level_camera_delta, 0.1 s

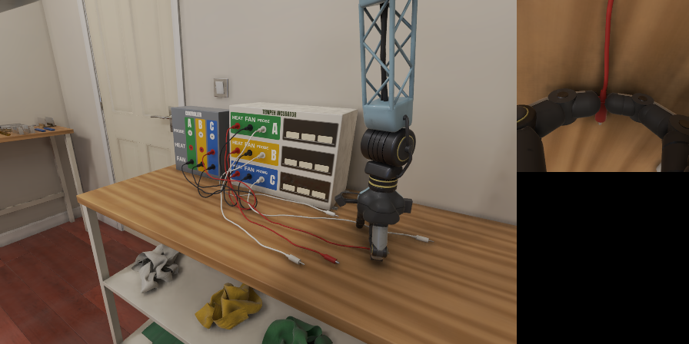R 305 397 541, 8 100 0, 31 -3 95, 4, tips 0 -15 157, 30 116 164, 0 12 159, -30 116 165. Camera 1222, 1 33 94, 100 -3 0

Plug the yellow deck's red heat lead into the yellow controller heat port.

R498484498497500501496t500519487i500492506m500469477r500492506
